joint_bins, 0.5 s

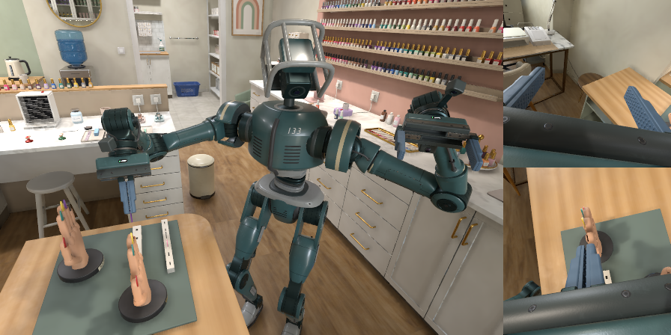R joints 79 30 -44 78 -105 90 -8, 613 -148 266, 40 45 -80, 74 -67 0, 1. L joints 18 75 46 131 -110 88 30, 378 423 444, 97 11 -23, 10 -99 -2, 110. Torso joints 383. Base. Camera 957 333 652, -79 -40 -46, -47 88 3

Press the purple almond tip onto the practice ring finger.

133 116 124 113 124 123 127 0 128 128 128 128 128 128 128 255 128 128 128 128
